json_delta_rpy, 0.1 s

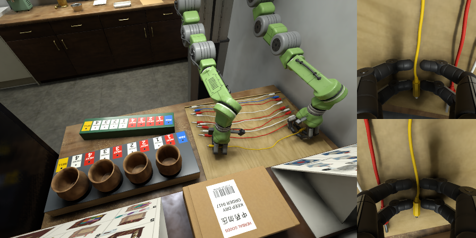R 678 -192 865, 0 0 -100, 96 -27 0, 9, tips 18 -12 131, 18 13 131, -18 13 131, -18 -13 131. L 681 205 865, 0 0 -100, -97 -25 0, 8, tips 18 12 130, 18 -12 130, -18 -13 130, -18 13 130. Base. Camera 1063 -422 1544, -66 10 -75, 19 98 -4

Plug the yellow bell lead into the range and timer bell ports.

{"right": {"grip": 0.01, "index": {"index_x": 0.0, "index_y": -1.5, "index_z": -0.1}, "middle": {"middle_x": 0.0, "middle_y": 1.5, "middle_z": -0.5}, "ring": {"ring_x": 0.0, "ring_y": -1.4, "ring_z": -0.5}}, "left": {"grip": 0.01, "index": {"index_x": 0.0, "index_y": 1.4, "index_z": -0.1}, "middle": {"middle_x": 0.0, "middle_y": -2.0, "middle_z": -0.1}, "ring": {"ring_x": 0.0, "ring_y": 2.1, "ring_z": 0.0}}}
